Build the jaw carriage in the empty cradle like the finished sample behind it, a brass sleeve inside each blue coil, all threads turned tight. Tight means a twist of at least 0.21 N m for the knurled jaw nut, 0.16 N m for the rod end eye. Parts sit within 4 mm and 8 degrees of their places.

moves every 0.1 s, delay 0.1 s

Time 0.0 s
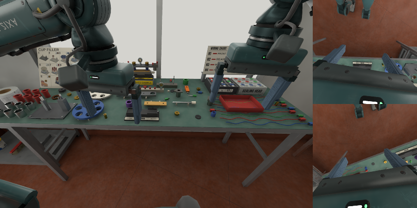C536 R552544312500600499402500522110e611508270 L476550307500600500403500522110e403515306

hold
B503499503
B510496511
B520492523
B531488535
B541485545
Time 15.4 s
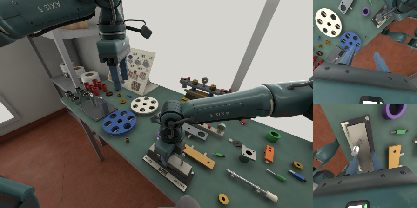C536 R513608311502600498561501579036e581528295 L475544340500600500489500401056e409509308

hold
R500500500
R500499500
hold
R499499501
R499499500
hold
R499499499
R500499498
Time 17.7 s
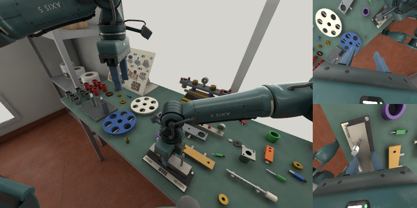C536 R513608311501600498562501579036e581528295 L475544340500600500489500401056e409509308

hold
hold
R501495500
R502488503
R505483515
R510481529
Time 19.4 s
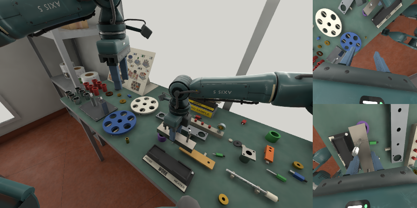C536 R521599330501600498562501579036e583526294 L475544340500600500489500401056e409509307

R498486501
R495476502499500500500 L500500499
R489476507498500500500
R485484511497500500500
R488492509497500500500
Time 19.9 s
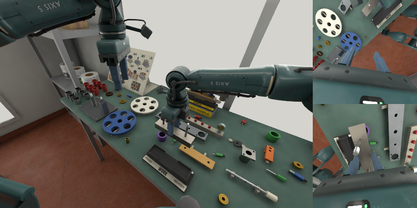C536 R516592334501600494562504579036e578524295 L475544340500600500489500401056e409509307

R494495504
hold
hold
hold
hold
hold
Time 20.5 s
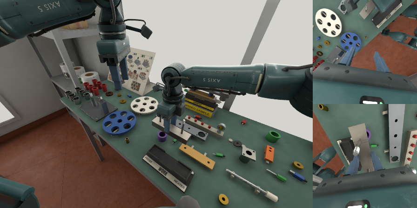C536 R515592334501600493562505579036e576524296 L475544340500600500489500401056e409509307

R499500490
R498505480
R497510472e509497497
R497511468501500499500e508496497
R497512466e506498498
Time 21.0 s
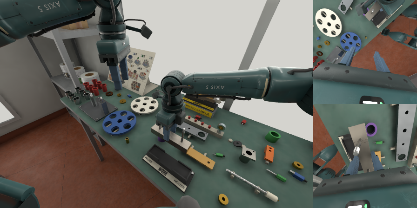C536 R514597322502600495562503579036e579524295 L475544340500600500489500401056e409509307

R497511467e506499498
R497509472e503500499
R498507479e500501500
R499505488e500500500
R499504496
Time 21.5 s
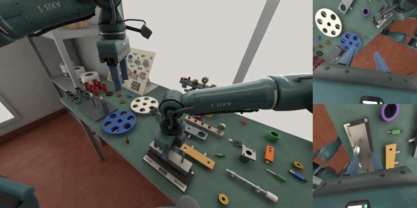C536 R513603311502600494562503579036e581524294 L475544340500600500489500401056e409509308

R500503500
R500504500
R500503500
R500503500
hold
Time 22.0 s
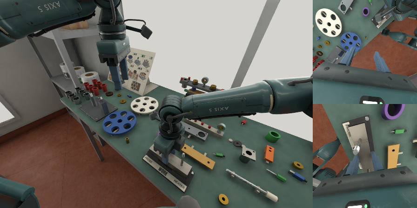C536 R513606311503600495562503579036e580526295 L475544340500600500489500401056e409509308

hold
hold
R500500500
R500499500
R499499500
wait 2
R498499499
R499499499
R499499498
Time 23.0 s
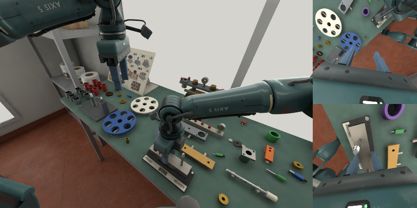C536 R513605311503600495562502579036e580526295 L475544340500600500489500401056e409509308

R500499498
R501499499
R502499500500500500500
hold
R501499501
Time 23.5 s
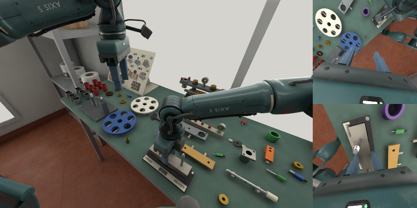C536 R513605311502600495561502579036e581526295 L475544340500600500489500401056e409509308

hold
R500499502
hold
R499499502
R499499501
R499499500
R500499500
R500500499
R500501500
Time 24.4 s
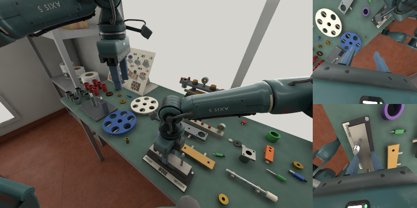C536 R513605311503600495562502579036e580526295 L475544340500600500489500401056e409509308

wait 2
R500494502
R501486506
R502478520
R504474534
R505472547
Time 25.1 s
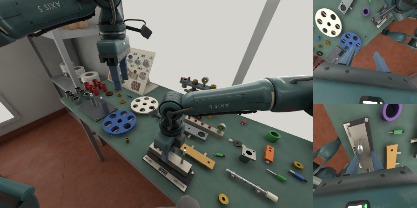C536 R513600316502600494561504579026e580524295 L475544340500600500489500401056e409509308

R504483540
R502491523
hold
R500500500
hold
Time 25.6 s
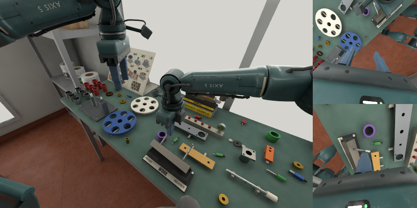C536 R515594329502600495562503579000e577523295 L475544340500600500489500401056e409509308

R500500500500500500500
R503498497495500504500
R508495493489501510500
R511495490484502516500
R511497489480502520540
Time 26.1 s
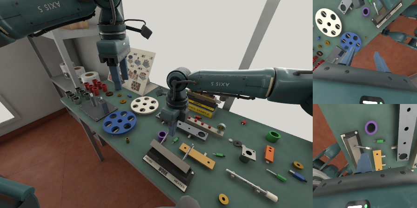C536 R517593326490598481561521576000e584528294 L475544340500600500489500401056e409509308

R507503490477501522540
R503510491477501522540
R500514493477502522537
R500514494477502522500
R500512495481502519500
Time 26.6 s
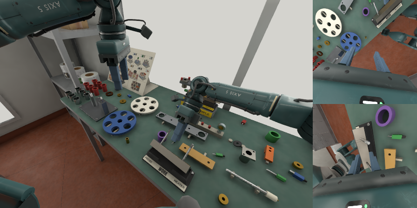C536 R519597322453570446544572554036e590548292 L475544340500600500489500401056e409509308

R500509496485501514500
R500505497491500509500
R500502499496500504500
R500500500
hold
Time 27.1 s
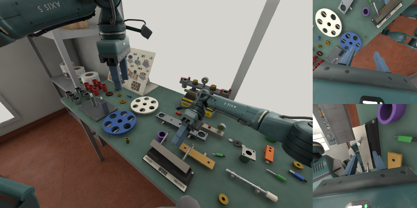C536 R519600321443553437533585542046e588556292 L475544340500600500489500401056e409509308

hold
hold
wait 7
R495505494
R490510488
R489512486
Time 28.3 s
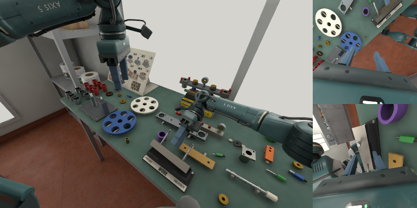C536 R517602317443553437533585542046e589557291 L475544340500600500489500401056e409509308

R490510488
R492508490499500499500
R494506492
R497503496
R499501499
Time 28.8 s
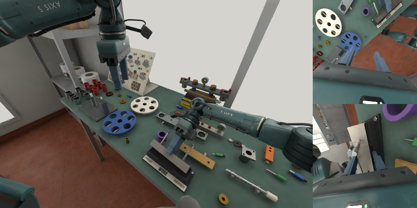C536 R513605313444553437534585541046e589559290 L475544340500600500489500401056e409509308

hold
R500500500
R500500500500500500460
R500500500500500500460
R500500500500500500460
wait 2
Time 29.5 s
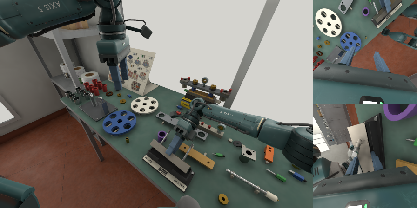C536 R513605313444553436533585541036e589559290 L475544340500600500489500401056e409509308

hold
R501495500
R501489501501501499500
R501480502503501498500
R500475504506500496500
R503480509511499491500
